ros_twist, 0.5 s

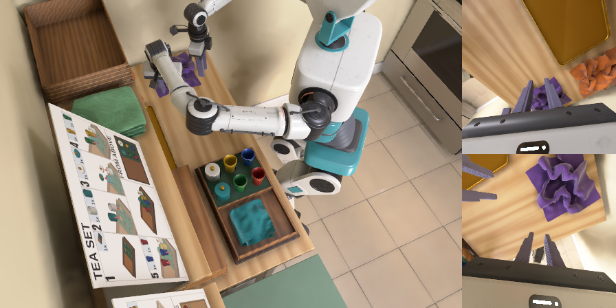R 508 -15 130, -6 0 -100, 18 -98 -1, 29. L 586 125 131, 7 -20 -98, 95 33 0, 30. Base. Camera 66 888 1230, 16 -47 -87, -93 -36 3

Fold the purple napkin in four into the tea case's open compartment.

right_twist: {linear: {x: 0.030, y: -0.014, z: -0.047}, angular: {x: 0.04, y: 0.15, z: -0.65}}
right_gripper: {position: 0.032}
left_twist: {linear: {x: 0.046, y: -0.037, z: -0.047}, angular: {x: -0.04, y: -0.01, z: 0.31}}
left_gripper: {position: 0.033}
cmd_vel: {linear: {x: 0.000, y: 0.000}, angular: {z: 0.000}}
